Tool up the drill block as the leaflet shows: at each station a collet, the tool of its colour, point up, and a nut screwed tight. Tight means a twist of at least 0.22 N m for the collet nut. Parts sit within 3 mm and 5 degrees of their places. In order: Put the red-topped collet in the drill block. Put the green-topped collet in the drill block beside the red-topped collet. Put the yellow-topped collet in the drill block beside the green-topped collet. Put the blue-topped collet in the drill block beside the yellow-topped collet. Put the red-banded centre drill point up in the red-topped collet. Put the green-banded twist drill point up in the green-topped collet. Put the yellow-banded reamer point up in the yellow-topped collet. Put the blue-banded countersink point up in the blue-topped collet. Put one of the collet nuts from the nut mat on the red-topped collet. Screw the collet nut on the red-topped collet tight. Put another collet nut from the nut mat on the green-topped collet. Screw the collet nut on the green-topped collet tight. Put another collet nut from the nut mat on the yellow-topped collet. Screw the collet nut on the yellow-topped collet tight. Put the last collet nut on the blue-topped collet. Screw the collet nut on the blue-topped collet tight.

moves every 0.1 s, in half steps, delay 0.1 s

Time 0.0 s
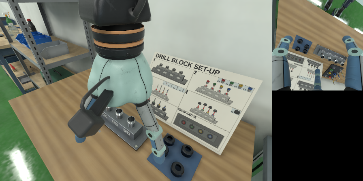C536 R495550291501600500428501569142t500418647i571541647m429541647e424480241

hold
R500506500
R500518500e500518500
R500526500e500530500
R498520500e500528500
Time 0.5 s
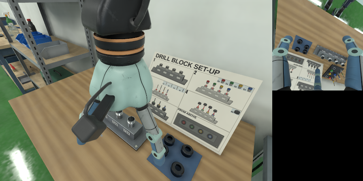C536 R495554291501600500428501569142t500418647i571541647m429541647e424483241

hold
hold
R502500500
hold
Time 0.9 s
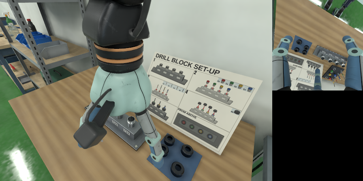C536 R495554291501600500428501569142t500418647i571541647m429541647e424485241

hold
hold
B502503500
B505507501
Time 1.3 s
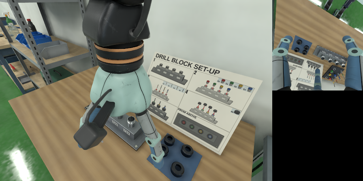C536 R495554291501600500428500569142t500418647i571541647m429541647e424485241

B508511502
B511515502
B513519502
B516523503
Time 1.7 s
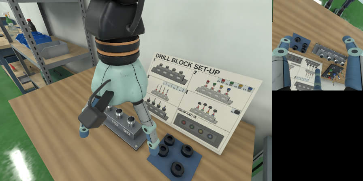C536 R493554299501600500427500569142t500418647i571541647m429541647e422485249

B518526504
B520529504
B521532504
B523534505
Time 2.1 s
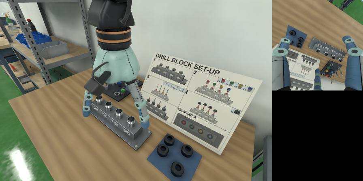C536 R489554315501600500427500568142t500418647i571541647m429541647e419485264

B525536505
B526537505
B526537505
B526538505
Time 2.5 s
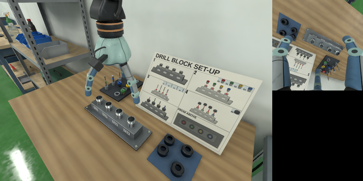C536 R484554335501600500426501567142t500418647i571541647m429541647e415485283

B526538505
B526538505
B525537505
B524535505
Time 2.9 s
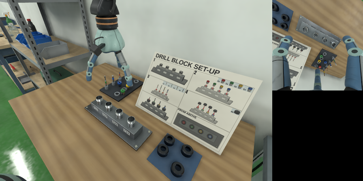C536 R478554356501600500425501566142t500418647i571541647m429541647e410485302

B523533505
B521531504
B519528504
B517525503
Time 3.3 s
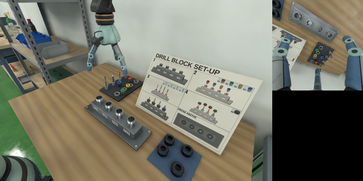C536 R473554373501600500424501565142t500418647i571541647m429541647e405485319

B515521503
B512518503
B509514502
B507509501
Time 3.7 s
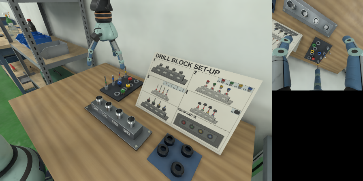C536 R470554383501600500423501564142t500418647i571541647m429541647e403485328

B504505500
hold
hold
hold
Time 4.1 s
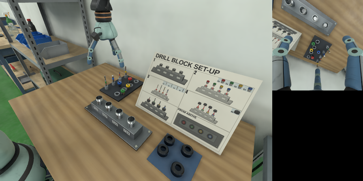C536 R470554384501600500423501564142t500418647i571541647m429541647e402485330

hold
hold
hold
hold
R505508512t500511500i491495500m509495500
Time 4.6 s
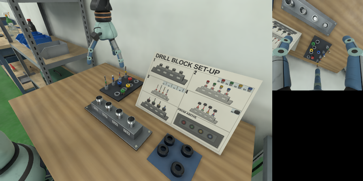C536 R470554384501600500423501564142t500418647i571541647m429541647e402485330

R511520525500500502500t500512500i490494500m510494500
R518534543t500511500i491495500m509495500
R525544555t500507499i491495499m509495499
R530554569t500506500i491495500m509495500
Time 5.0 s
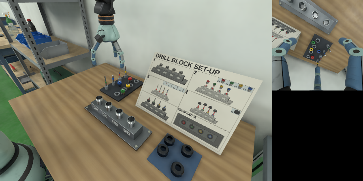C536 R473559391500600500423500564123t500431647i560535647m440535647e409488336

R532560576t500505500i491495500m509495500
R534562580t500506500i490494500m510494500
R532562578t500507500i490494500m510494500
R534564580t500508500i490494500m510494500
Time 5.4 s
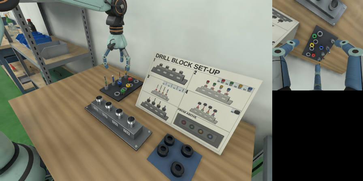C536 R480572407499600500423500564100t500438647i549528647m451528647e420499349

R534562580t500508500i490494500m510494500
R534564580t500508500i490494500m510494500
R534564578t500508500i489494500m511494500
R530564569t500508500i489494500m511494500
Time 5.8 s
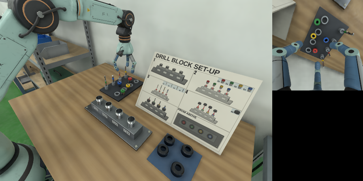C536 R487585424499600500423500564075t500448647i537521647m463521647e430517363

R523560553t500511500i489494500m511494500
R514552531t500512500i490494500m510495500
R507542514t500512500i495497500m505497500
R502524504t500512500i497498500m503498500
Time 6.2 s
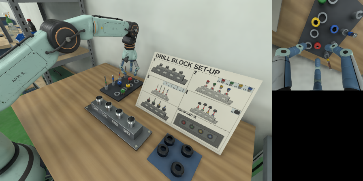C536 R491598434500600500423500564048t500461647i525514647m475515647e434530369

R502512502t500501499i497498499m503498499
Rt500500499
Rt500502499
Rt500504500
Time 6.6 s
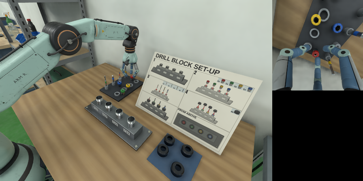C536 R491600435500600500423500564039t500466646i522512646m478513646e434530370

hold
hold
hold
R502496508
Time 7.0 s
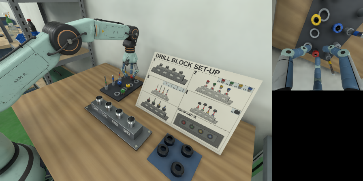C536 R491600434500600500423500564036t500470646i521512646m479512646e434530370

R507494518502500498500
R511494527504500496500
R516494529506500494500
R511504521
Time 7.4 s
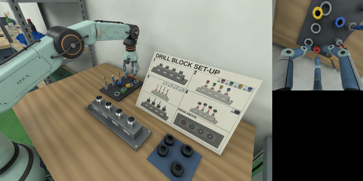C536 R494599439503600503423500564036t500470646i521512646m479512646e435536372

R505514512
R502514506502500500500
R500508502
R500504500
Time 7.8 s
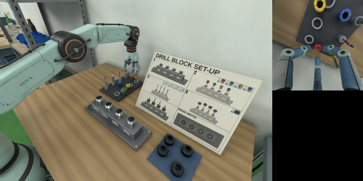C536 R494601441503600504423500564036t500470646i521512646m479512646e436538373

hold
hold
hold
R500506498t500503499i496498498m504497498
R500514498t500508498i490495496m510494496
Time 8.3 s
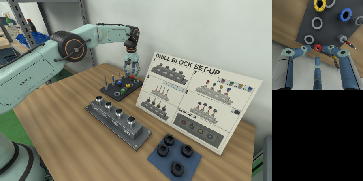C536 R494601441503600504423500564036t500470646i521512646m479512646e436538373

R500522500t500512496i486492493m514492493
R500526500t500501501i505503502m495503502
R500524500
R500520500t500499503i505503506m496503505
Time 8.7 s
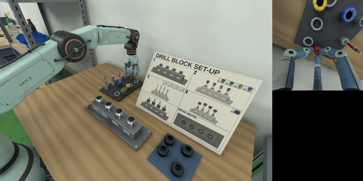C536 R494605441503600504423500564018t500478645i511507641m487508643e436538373

R500522500i505503506m500500502
R502522500t500504500
Rt500505500i506503507m504498500
R504522502t500505500m503498500
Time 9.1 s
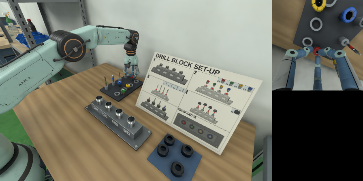C536 R494606441503600504423500564018t500479646i509505640m483510647e436538373

Rm500499500
Rt500499500
Rt500504498i506503505m506497498
Rt500507497i503502504m509495496
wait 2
Ri504502504
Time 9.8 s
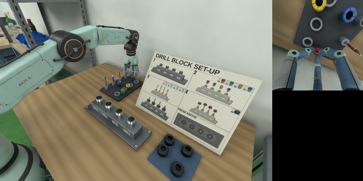C536 R494606441503600504423500564013t500482646i507505640m485509646e436538373

R502520500
R502508500
R500494496
R489480479
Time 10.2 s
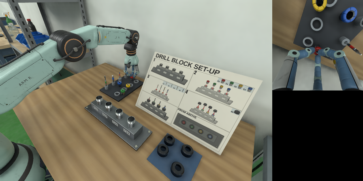C536 R494605441503600504423500564010t500485645i509505642m488508645e435537373

R476470455i500500501m503498499
R464464434t500502499i499500500m503498499
R458468418t500503499i498499499m503498499
R462476428t500497502i504502503m496502502
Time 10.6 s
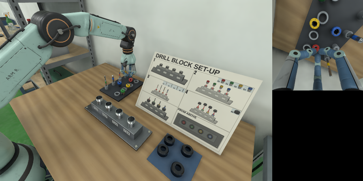C536 R487599428504600505423500564005t500488644i510506643m492505643e429516362

R478486461t500495503m493504504
Ri504502503m493504503
hold
R500502500
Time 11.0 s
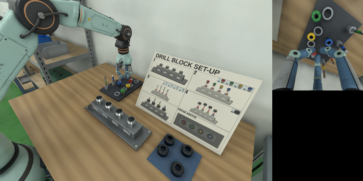C536 R485597423503600504423500564016t500484647i514508646m486508646e426510359

hold
hold
R502500502500504500500t500499500i501501500m499500500
R506500508498520502500t500498500i502501500m498501500
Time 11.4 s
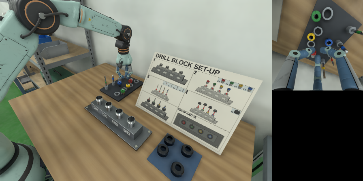C536 R485597423503600504424500565017t500483647i514508646m485508646e426511359

R511500513496538502500t500494500i505503500m495503500
R513500515496558502500i505503500
R513500515498572502500t500495500i505503500m496503500
R511500513500580502500t500495500i505503501m495503501
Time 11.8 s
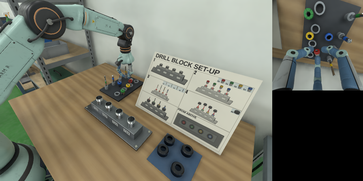C536 R487597426502600501455500589028t500478647i519511646m481511646e429516362

R511502513498582502500t500495500i505503500m495503500
R513502515498582502500t500494500i505503500m495503500
R513506515500576502500
R511512509502556502500
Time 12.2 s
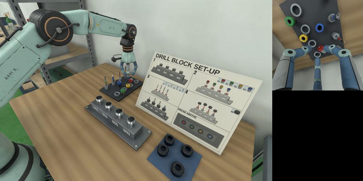C536 R490597429501600500513500599041t500471647i524514646m476514647e432522365

R506518506500534502500
R504516504500516500500
R500512502
R500504500
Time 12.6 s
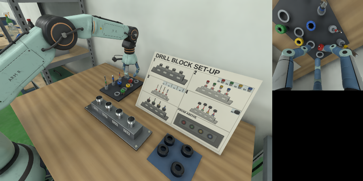C536 R491600430500600500529500596042t500470647i525515646m475515647e433524366

hold
hold
hold
R500510500500502500500
R500520500
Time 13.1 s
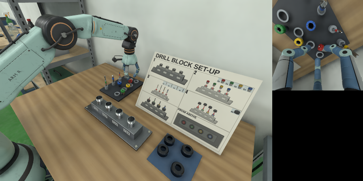C536 R491601430500600500530500595042t500470647i525515646m475515647e433524367

R500530500500502500500
R500534500
R500532500
R500526498
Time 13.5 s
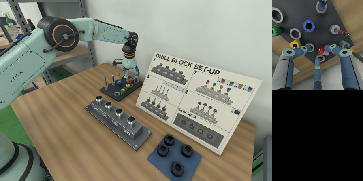C536 R491608430500600500531500595042t500470647i525515646m475515647e433526367

R500516500
R500510500
hold
hold
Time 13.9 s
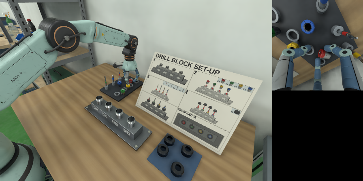C536 R491610430500600500531500595042t500471647i525515646m475515647e434527368

Rt500505500i496498500m504497500
hold
Rt500505500i496498500m504497500
Rt500504500i496498500m504498500
Rt500503499i497498499m504498499
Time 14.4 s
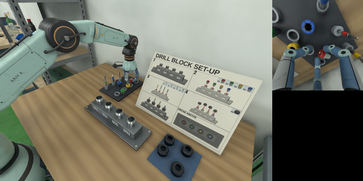C536 R491610429500600500531500595033t500475647i521513646m479512647e434527368

Rt500503499i497498499m504498499
Rt500503499i497498499
hold
hold
